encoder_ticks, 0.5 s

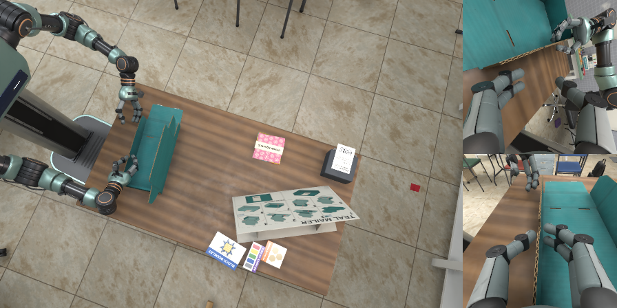R joints 26 -8 67 52 -103 -6, 500 19 55, -24 82 -51, 96 29 3, 11, tips 0 -14 145, 12 14 146, -12 12 146. L joints -16 32 112 86 -63 83, 415 171 67, 32 -81 -49, -27 -57 77, 50, tips 0 34 146, 12 -33 147, -12 -33 147. Torso joints 710. Base. Camera 1028 -61 1327, -11 22 -97, 90 43 -1
2349,1960,2806,2642,877,1981,11,0,-14,145,12,14,146,-12,12,146,1868,2417,3323,3028,1331,2990,50,0,34,146,12,-33,147,-12,-33,147,710,0,0,2048

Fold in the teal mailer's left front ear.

2349,1960,2807,2642,877,1982,0,0,-7,145,12,7,146,-12,8,146,1985,2363,3234,2975,1292,3030,50,0,34,146,12,-33,147,-12,-33,147,710,0,0,2048
